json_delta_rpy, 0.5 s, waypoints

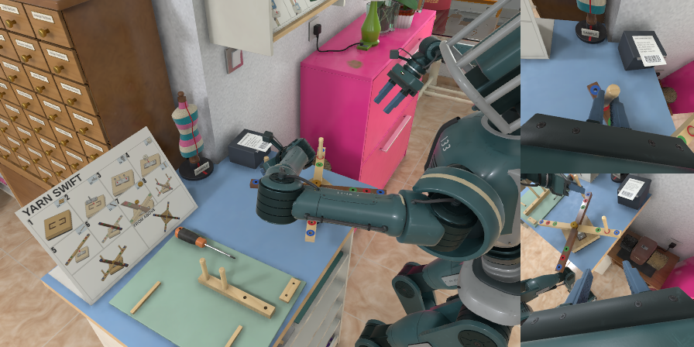R 402 -247 238, 38 52 -77, 81 -59 0, 55. L 586 112 122, 70 -13 -71, -19 -98 0, 12. Base. Camera -50 834 909, 52 -57 -64, -77 -64 -6

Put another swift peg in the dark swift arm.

{"right": {"position": {"x": -0.2, "y": 0.3, "z": 0.1}}, "left": {"position": {"x": 0.2, "y": -0.7, "z": -5.2}, "rotation": {"roll": 0.0, "pitch": -0.2, "yaw": 0.0}, "grip": 0.00}, "base": {"forward": -0.4, "left": 0.0, "turn_left": 0.0}}
